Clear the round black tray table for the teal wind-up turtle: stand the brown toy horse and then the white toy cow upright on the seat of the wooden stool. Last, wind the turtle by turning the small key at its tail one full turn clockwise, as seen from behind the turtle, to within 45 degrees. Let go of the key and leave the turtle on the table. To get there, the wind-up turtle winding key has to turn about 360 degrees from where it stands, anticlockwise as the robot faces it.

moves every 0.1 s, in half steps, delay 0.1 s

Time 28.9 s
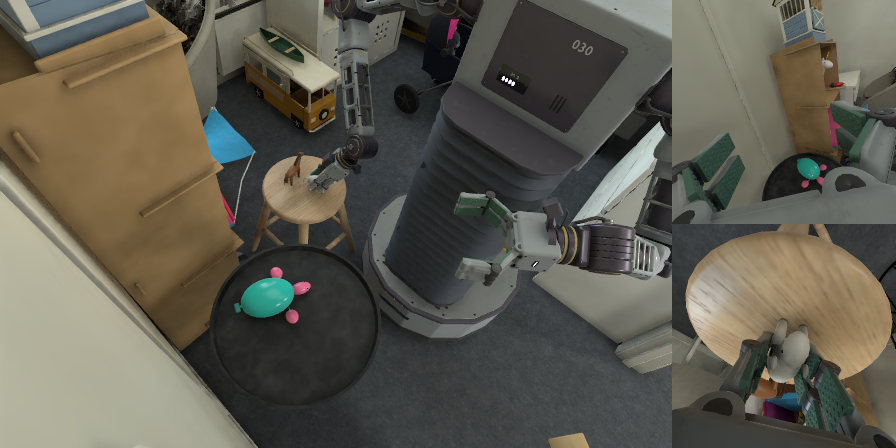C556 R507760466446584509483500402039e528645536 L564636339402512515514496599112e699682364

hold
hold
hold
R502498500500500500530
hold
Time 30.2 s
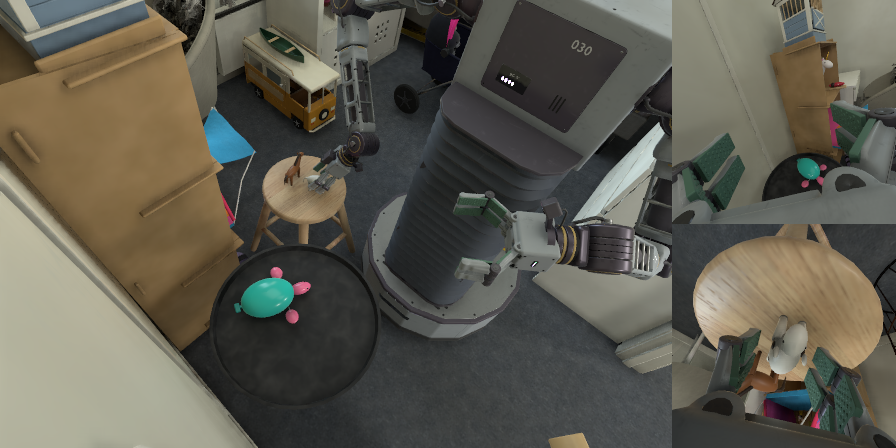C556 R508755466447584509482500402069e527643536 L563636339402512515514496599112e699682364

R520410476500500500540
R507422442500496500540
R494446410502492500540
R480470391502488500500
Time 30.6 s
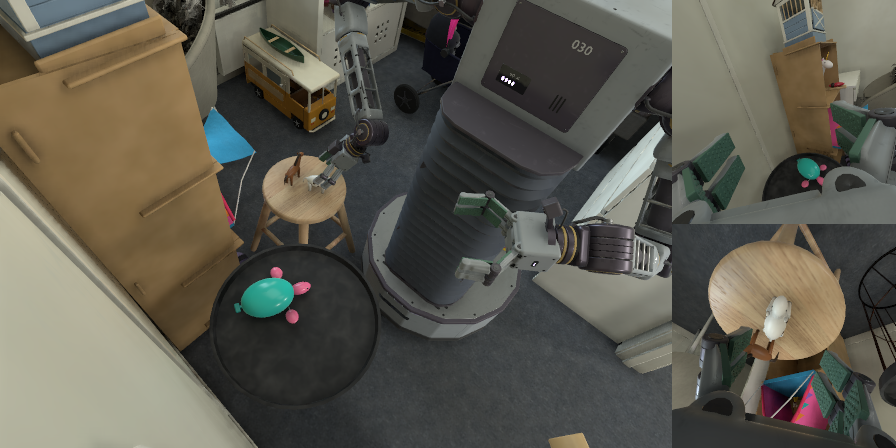C556 R511738457447584508485499401096e523636537 L564636339402512515514496599112e699682364

R474488383500484500500e506574448
R472494383499480498500
R472492383499478498500
R472492383500478500500
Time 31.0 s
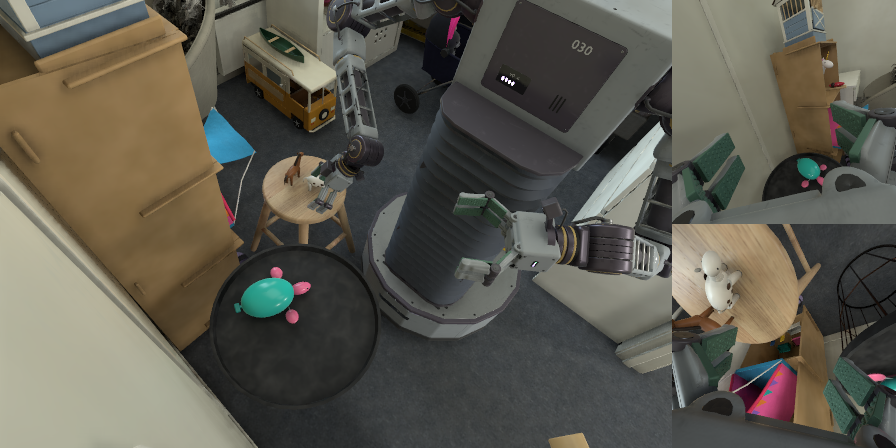C556 R505736432447585502497500400112e525651527 L563636339402512515514496599112e699682364

R472492383498476500500
R472494383499476498500
R472494383499476498500e488534419
R474494383499476498500e487526415
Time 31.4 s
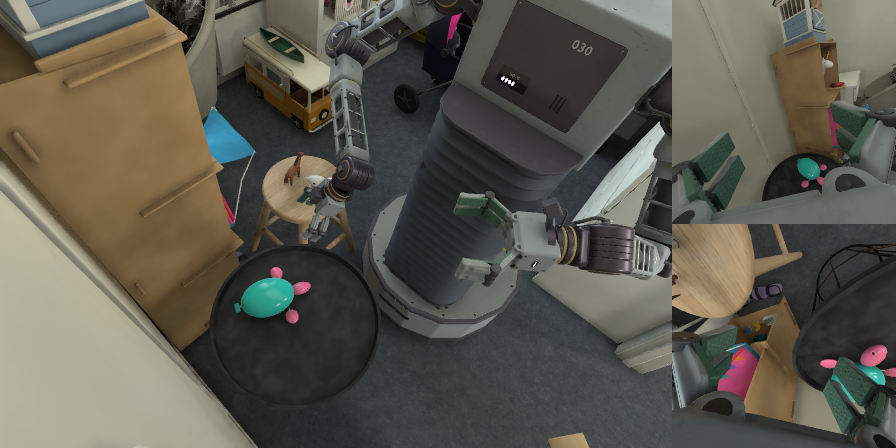C556 R498735406449586493514501401112e525663511 L564636339402512515514496599112e699682364

R471492385498476500500e489522413
R473492385498478500500e492518410
R472494389499482498500e494512408
R476494400499486498500e497506415
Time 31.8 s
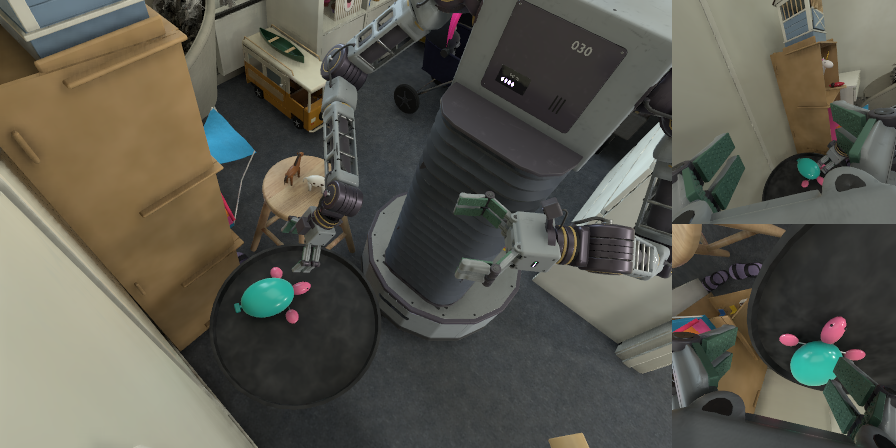C556 R491734381451586485530501405112e522668491 L564636339402512515514496599112e699682364

R480494417498488500500
R485494439498492500500
R491496461498496500500
R496498483
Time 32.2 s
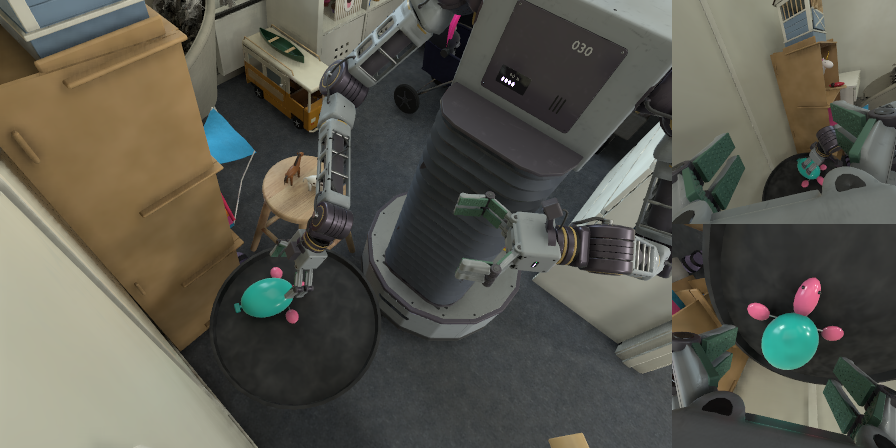C556 R487733364454587482537500407112e522669475 L564636339402512515514496599112e699682364

hold
hold
hold
hold
hold
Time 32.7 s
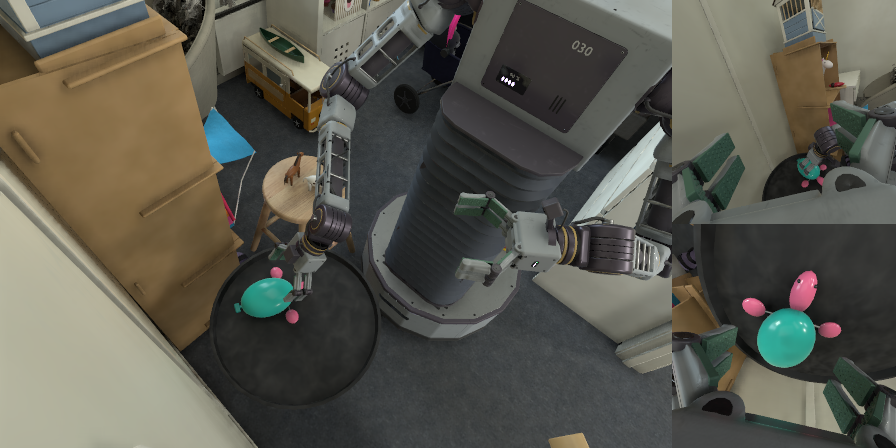C556 R487734363454587481538500407112e522669473 L564636339402512515514496599112e699682365

R499498504
hold
hold
hold
R489512493
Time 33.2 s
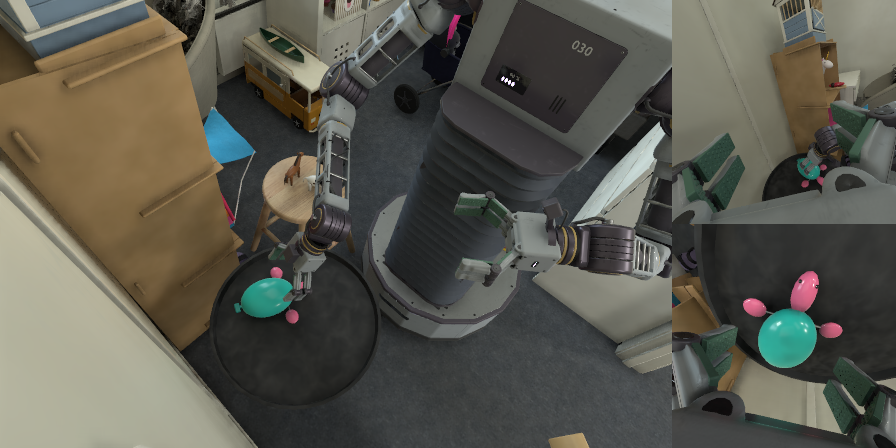C556 R486734363454587481537500407112e522669474 L564636339402512515514496599112e699682364

R478528487500498500500
R472540481
R470546481500498502500
R471548485
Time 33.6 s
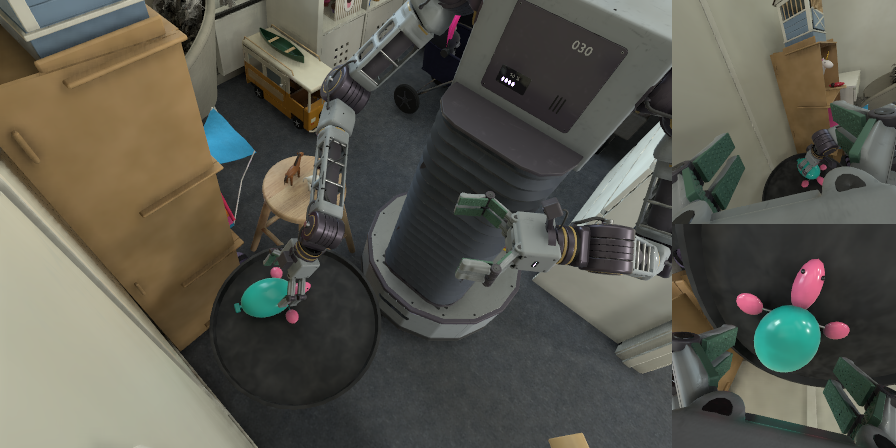C556 R482740360454587481538500408112e523670469 L564636339402512515514496599112e699682364

R476542490
R481534492
R485528494
R487522495
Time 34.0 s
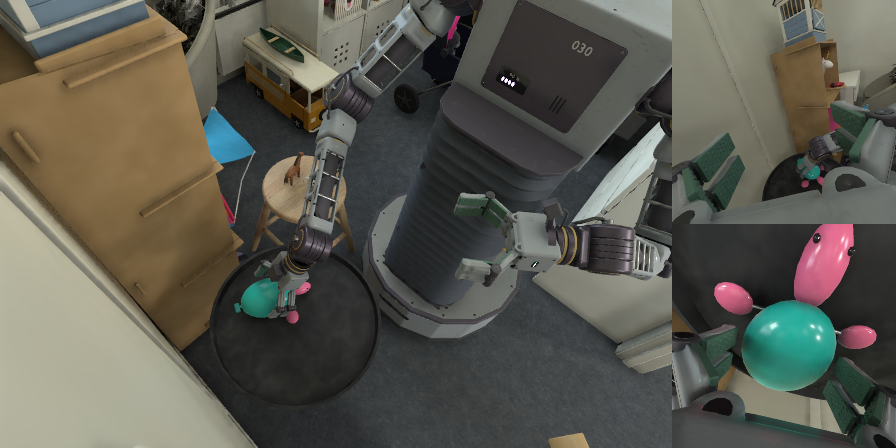C556 R476750358453586481538501408112e525670463 L564636339402512515514496599112e699682364

R488518497
R494510499
hold
hold
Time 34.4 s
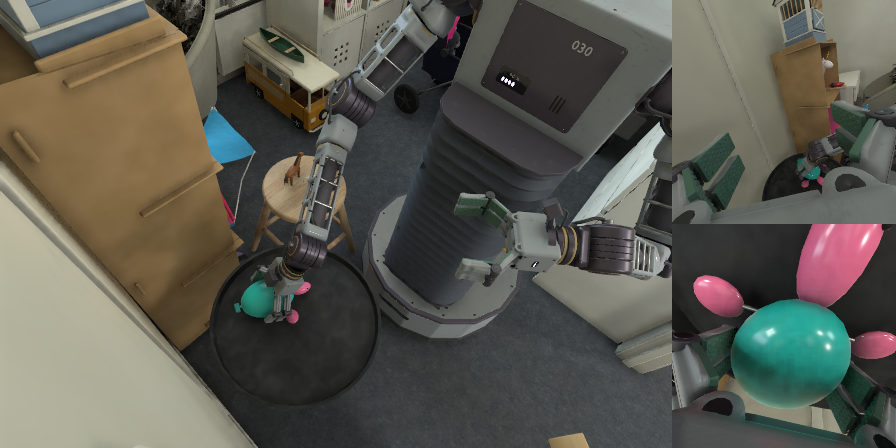C556 R474754357453586481539500408112e526670459 L564636339402512515514496599112e699682365

R501496502500500500478
hold
hold
hold
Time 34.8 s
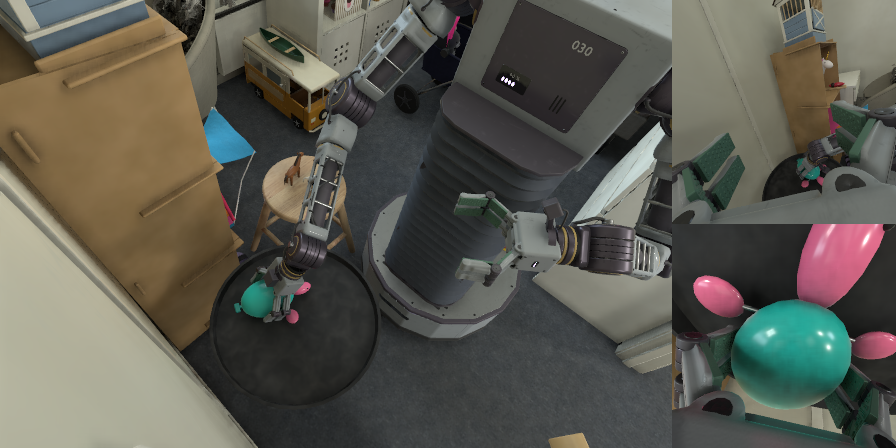C556 R474754357453586481539500408102e526670459 L564636339402512515514496599112e699682365

hold
hold
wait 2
R500476500e487492505 L498508501517500498460
R500452500500496500500e479488518 L491520502539502492460
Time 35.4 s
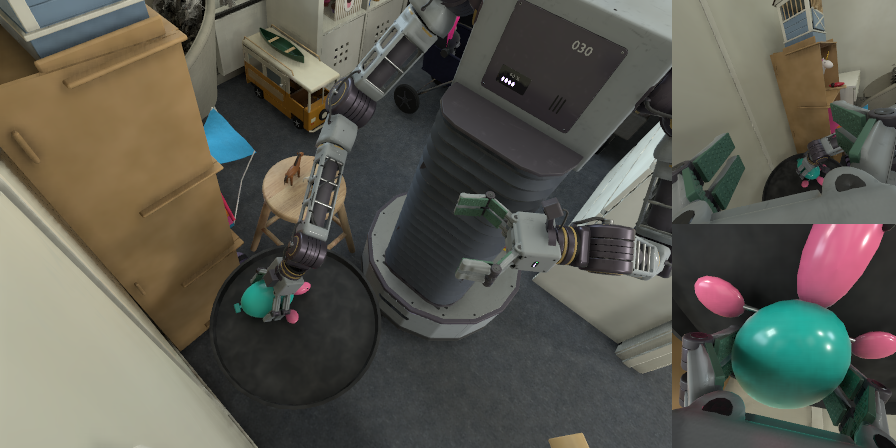C556 R474754357453586481539500408101e526670459 L564636339402512515514495599112e699682365

R498434500499480504500 L487532503556504488460
R502432500498462508500 L485538503567504487460
R510436502495452511500 L483544504573502484463
R518442504495448511500 L481546504577502479500
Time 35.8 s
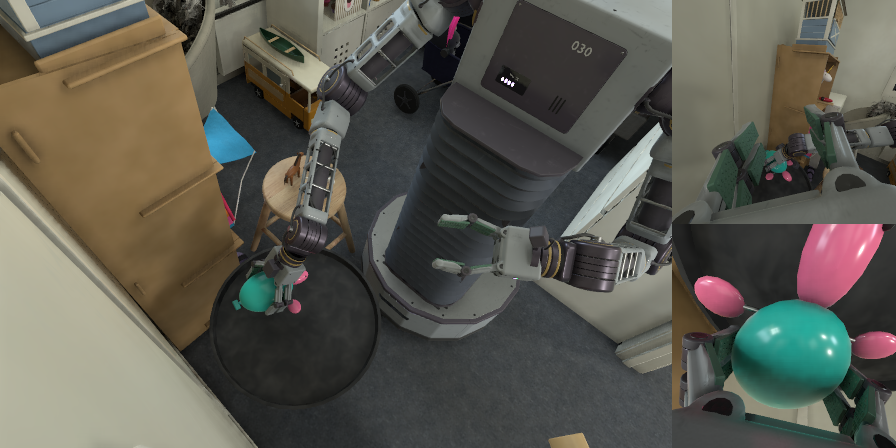C556 R474741357454584471556502417101e520667467 L560644339403512522514451586056e695684368

R525452506497446512500 L481546502577504477500
R531458507497444514500e469466554 L481546502578504475500e465510508
R537468509497444514500e469464552 L481548502578502473500
R539470509495446511500e473464547 L481546502577502470500
